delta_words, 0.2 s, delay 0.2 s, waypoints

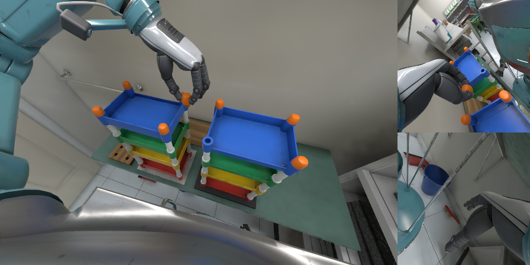R 239 858 -40, 5 100 3, -14 -2 99, 96, tips 15 -12 123, 21 106 124, 4 106 125. L -29 192 246, 4 100 0, -97 4 25, 17, tips 14 -31 124, 22 -62 125, 4 -63 125. Base. Head 14 53. Camera 1458, 0 80 60, 100 0 0

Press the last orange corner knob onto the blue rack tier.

R right 0 tipaway 0t500500500i500500500 L right 47 down 25 near 63 tipnear 1 close 14t501490497i499507498m500503499 B500500500 E505500
